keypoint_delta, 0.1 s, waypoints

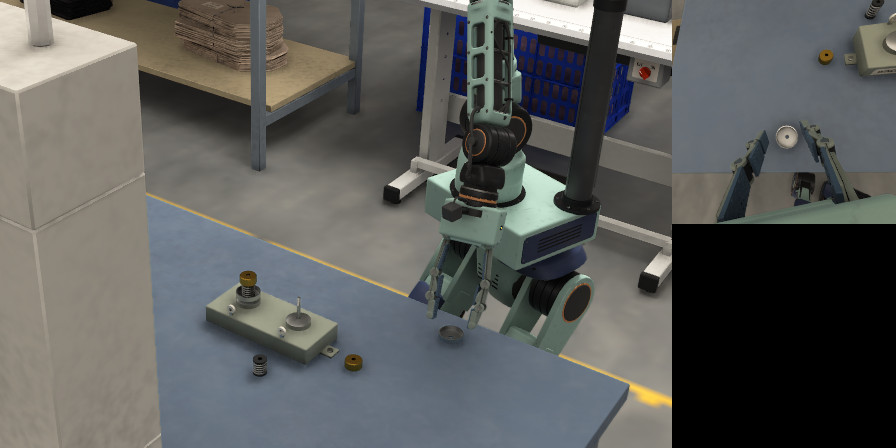R 230 1013 1468, -17 90 -40, -93 0 38, 57. Base. Camera 1068, 2 50 86, 100 -3 0

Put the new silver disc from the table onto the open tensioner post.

R501502501500500499501501500 B500500500
